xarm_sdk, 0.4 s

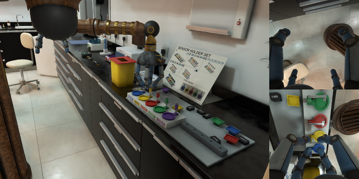R 587 -338 129, -1 -3 -100, -20 98 -2, 37, tips 0 -29 179, 28 0 178, 0 28 179, -28 0 179. L 508 267 263, 0 0 -100, 0 -100 0, 195, tips 0 110 179, 110 0 179, 0 -110 179, -110 0 179. Base. Camera -336 -696 506, 83 40 -39, 45 -89 4
right.set_servo_cartesian([586.5, -337.5, 128.7, -178.6, -1.0, -168.5])
right.set_gripper_position(160)
right.move_thumb(0.0, -28.8, 179.1)
right.move_index(27.5, 0.0, 178.5)
right.move_middle(-0.5, 27.6, 178.7)
right.move_ring(-27.6, 0.1, 178.8)
left.set_servo_cartesian([507.9, 266.7, 263.3, -180.0, 0.1, 0.0])
left.set_gripper_position(850)
left.move_thumb(0.0, 109.8, 178.8)
left.move_index(109.8, 0.0, 178.8)
left.move_middle(0.0, -109.8, 178.8)
left.move_ring(-109.8, 0.0, 178.8)
base.move(0.0, 0.0, 0.0)

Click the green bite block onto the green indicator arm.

right.set_servo_cartesian([583.1, -377.6, 168.8, -179.2, -0.8, -173.7])
right.set_gripper_position(202)
right.move_thumb(0.0, -33.6, 179.3)
right.move_index(32.7, -0.3, 179.2)
right.move_middle(0.4, 32.8, 179.4)
right.move_ring(-33.2, 0.1, 178.9)
left.set_servo_cartesian([507.7, 266.8, 263.3, -180.0, 0.1, 0.0])
base.move(0.0, 0.2, 0.0)
